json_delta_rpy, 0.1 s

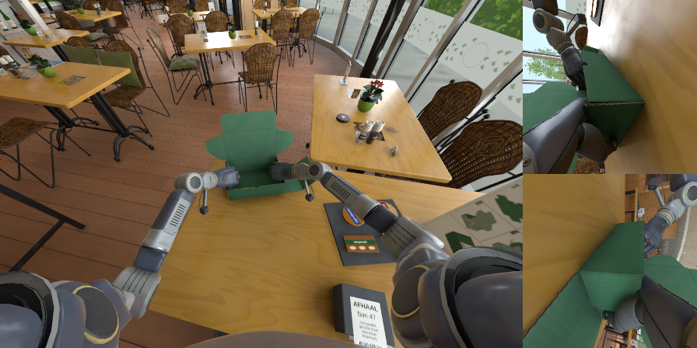R 609 -104 26, 71 6 -70, -8 100 0, 0, tips 12 36 124, 21 47 125, 2 49 124, -12 49 121, -27 54 109. L 574 115 31, 63 8 -77, -11 99 0, 11, tips 13 -34 122, 21 -61 124, 4 -60 124, -12 -60 122, -27 -61 109. Base. Head -3 52. Camera 103 -5 658, 62 -3 -78, -5 -100 0

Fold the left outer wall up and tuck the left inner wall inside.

{"right": {"position": {"x": -0.4, "y": -0.2, "z": 0.3}}, "left": {"position": {"x": -0.1, "y": 0.8, "z": -1.6}, "grip": 0.00, "thumb": {"thumb_x": 0.5, "thumb_y": -1.2, "thumb_z": -0.1}}}
